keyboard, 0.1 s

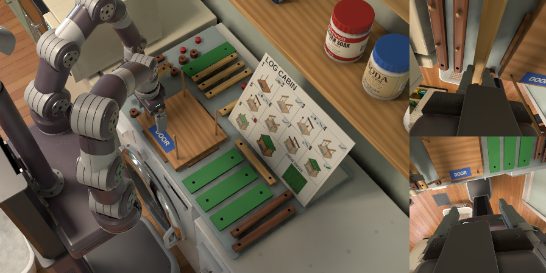R -190 1354 876, 0 100 0, 57 0 -82, 94. L -293 1607 1162, -12 99 -8, 60 1 -80, 25. Base. Camera 1694, -2 86 51, 100 3 0

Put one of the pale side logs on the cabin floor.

L> d6 r25 s5 i1 l2 x25
